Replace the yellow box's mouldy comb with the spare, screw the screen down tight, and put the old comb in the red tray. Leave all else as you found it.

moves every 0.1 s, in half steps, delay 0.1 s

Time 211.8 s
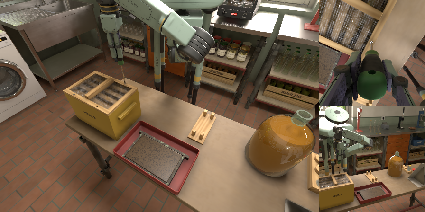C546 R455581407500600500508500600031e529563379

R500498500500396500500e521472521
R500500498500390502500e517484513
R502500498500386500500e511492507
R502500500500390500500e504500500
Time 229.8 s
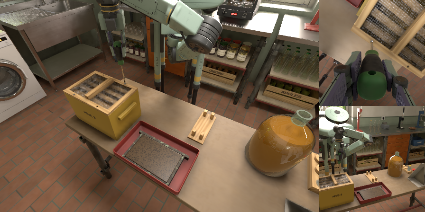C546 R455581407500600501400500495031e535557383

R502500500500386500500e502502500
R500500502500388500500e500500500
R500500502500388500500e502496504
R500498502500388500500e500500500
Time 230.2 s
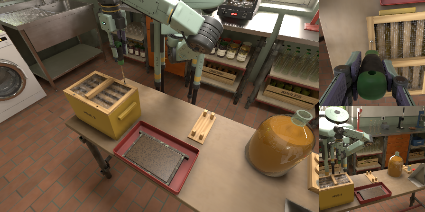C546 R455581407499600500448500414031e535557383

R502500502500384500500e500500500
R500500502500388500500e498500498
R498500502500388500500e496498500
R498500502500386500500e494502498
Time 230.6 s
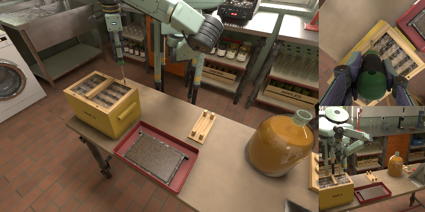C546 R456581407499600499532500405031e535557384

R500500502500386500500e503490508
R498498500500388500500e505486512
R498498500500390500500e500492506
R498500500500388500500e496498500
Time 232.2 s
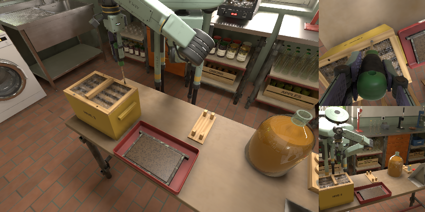C546 R455583408499600499546499411031e528565378

R500506498500616500500e504504498
R500506498500614500500e502504498
R498506498500616500500e502504498
R498506496500616500500e502502498
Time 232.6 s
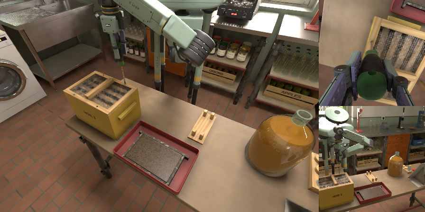C546 R455583407499600500463500407031e529566377

R498506498500616500500e502502500
R498506498500616500500e502500500
R496506498500616500500e500500500
R496506498500614500500e500500500
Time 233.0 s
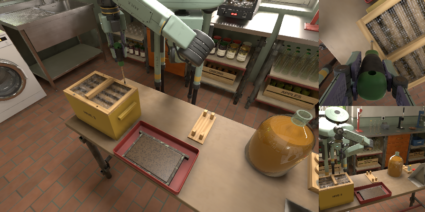C546 R455583407500600501405500468031e529566377

R498504498500616502500e500500500
R498506500500614502500e502500500
R496506500500616502500e502498502
R496506500500614502500e500498502
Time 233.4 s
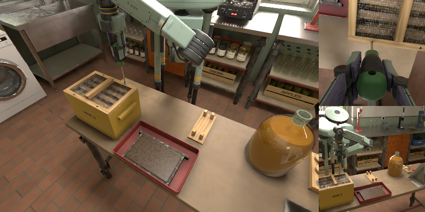C546 R455583407501600501414500552031e528565378

R496504500500614502500e500498500
R498504502500614502500e502500500
R498506502500608502500e502500500
R498504502500566502500e504502500
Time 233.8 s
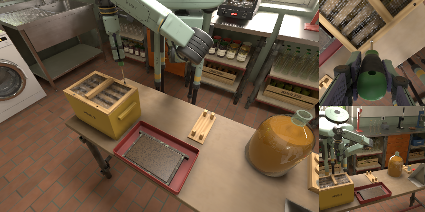C546 R454583407502600500484500599031e527564378

R498504500500524502500
hold
hold
R500496500500498502500
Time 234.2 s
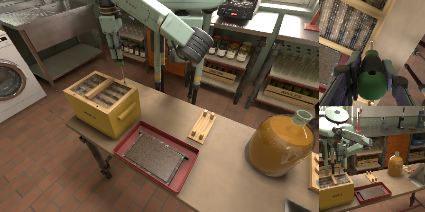C546 R454583407502600500513500599031e527564378

R502490500500488500500e513484509
R502490498500452500500e528464522
R502496498500414500500e525472518
R500500498500396502500e523476519
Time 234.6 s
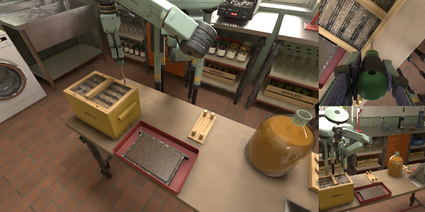C546 R455581407502600500486500599031e530560381

R500500498500390500500e519480515
R502498500500386500500e510494505
R502498500500388500500e504504498
R502500498500386500500e506502500
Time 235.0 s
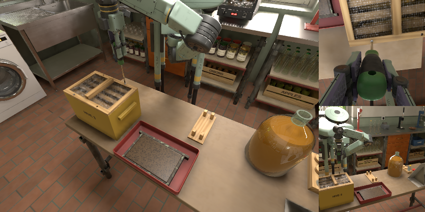C546 R455581407501600501417500556031e534557383

R502500498500386500500e506502500
R502500500500390500500e506504498
R502500500500386500500e506502500
R502500502500386500500e506500502
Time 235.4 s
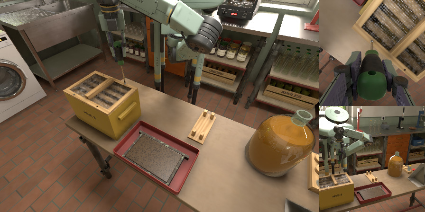C546 R455581406499600501404500474031e535557383

R502500502500386500500e502502500
R500500502500388500500e502500500
R500500502500388500500e500502498
R500498502500384500500e500500500
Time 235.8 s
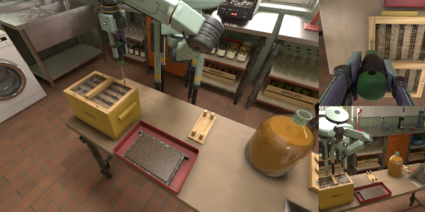C546 R455581407498600500458500409031e536557383

R500498502500388500500e498500500
R500500502500386500500e498498500
R500500502500388500500e507486510
R500500502500386500500e507484514
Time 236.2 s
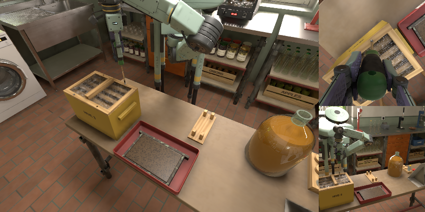C546 R455581407498600499541500409031e535557383

R498500502500386500500e498492506
R498500500500388500500e494498500
R498500500500386500500e492500499
R498500500500384500500e492502499
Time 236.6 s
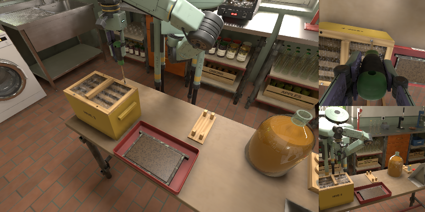C546 R455581407500600498596500472031e536555385

R498500500500394500500e494502498
R498506500500434500500e493510492
R500512500500486500500e489522483
R500510500500546500500e476540470
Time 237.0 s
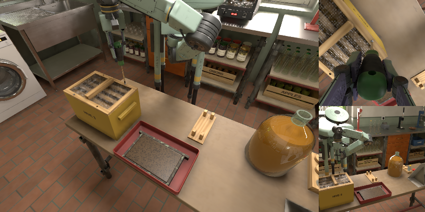C546 R455582408501600498595500533031e534556384

R500506500500590500500
R498506498500610500500e472542472
R500506498502614500500e491522487
R502504498500616500500e502512494
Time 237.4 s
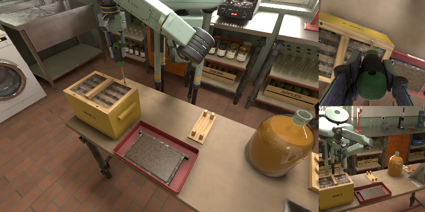C546 R455583408500600498595499467031e528564378

R502504498500616502500e506508496
R500504498500616500500e506508496
R500504498500616500500e504506498
R500504498500614500500e504506498
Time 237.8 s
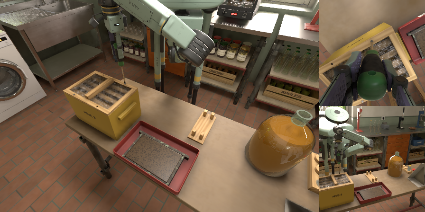C546 R455583407499600499537500407031e528566377

R500504496500616502500e504504498
R500504496500616502500e504504498
R498504498500616500500e502502498
R498504498500616500500e500500500
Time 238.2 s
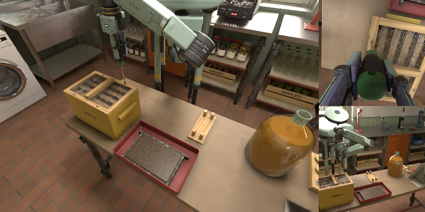C546 R455583407499600501463500407031e529567377

R498504498500616502500e502500500
R498504498500614502500e502500500
R496504498500616502500e500498502
R496504498500614500500e500498502
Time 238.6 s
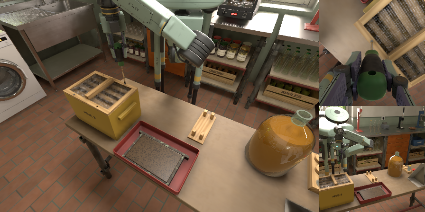C546 R455583407500600502402500479031e529566377

R496504500500612502500e500498502
R496504500500616502500e500496502
R496504500500614502500e500496502
R498504502500618502500e502498500
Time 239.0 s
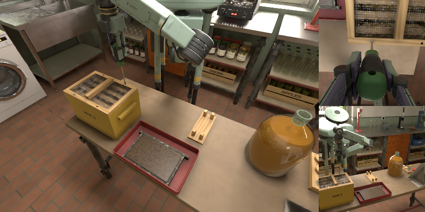C546 R454583407502600502420500560031e528565378

R498504502500616502500e502498500
R498504502500616502500e502498502
R498504502500606502500e502498502
R498504500500570502500e502500500
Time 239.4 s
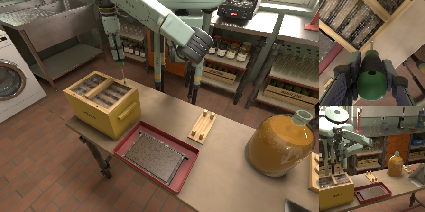C546 R454583407502600500482500598031e527564378

hold
hold
hold
R500496500500498502500
R502490500500486500500e513484511
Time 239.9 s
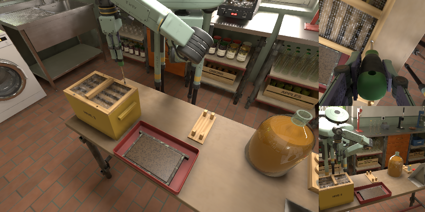C546 R454583407502600500513500599031e527564378

R502490500500452500500e526464524
R502496500500416500500e523472519
R500498498500396500500e523476517
R500500498500390500500e515488509
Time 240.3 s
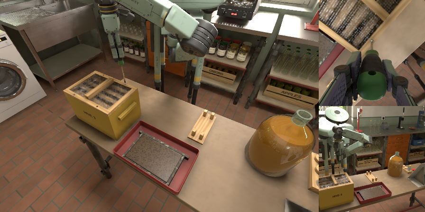C546 R455581407502600501476500597031e531559382

R502500498500388500500e508498503
R502500498500388500500e508500501
R502500498500386500500e508498501
R502500500500386500500e508500499
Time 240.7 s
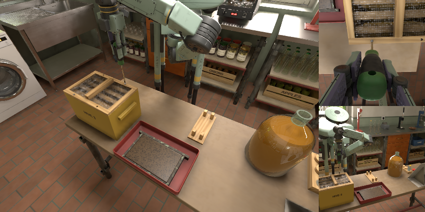C546 R455581407501600502412500547031e534557383

R502500500500386500500e504504498
R502500500500386500500e504502500
R502500502500388500500e506500502
R502498502500388500500e502500500
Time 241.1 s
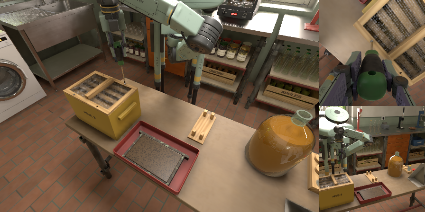C546 R455582406499600502407500463031e535557383

R502498502500386500500e502500500
R500500502500388500500e500502500
R500500502500388500500e500500500
R500500502500384500500e498500500
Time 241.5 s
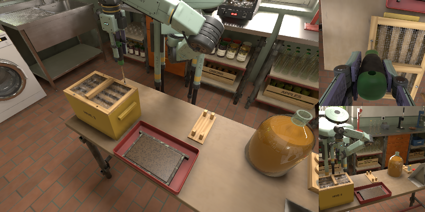C546 R456581407498600500467500406031e536557383

R500500502500386500500e498498500
R500500502500388500500e498494504
R498500502500388500500e496496502
R498500502500386500500e501490508
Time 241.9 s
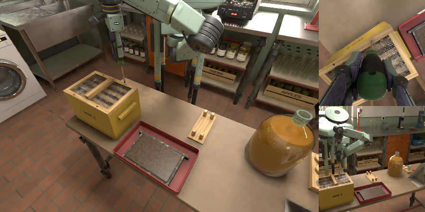C546 R455581407498600499551500414031e536557384

R498500500502386500500e501488510
R498498500500386500500e498494504
R498498500500388500500e494498500
R498500500500396500500e494502498
